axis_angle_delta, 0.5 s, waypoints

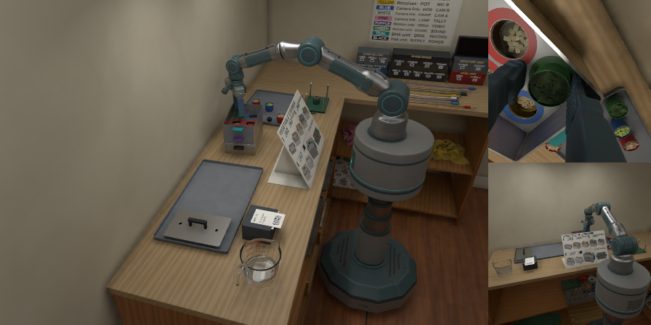R 765 -63 135, -1 0 -100, 56 -83 0, 55. Base. Camera 160 1692 1116, 26 -78 -58, -96 -29 -3

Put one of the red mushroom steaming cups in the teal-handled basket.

position: -0.8 -0.9 5.9; rotation: 0.01 0.04 1.00 1.5
base: 0.0 0.0 0.0
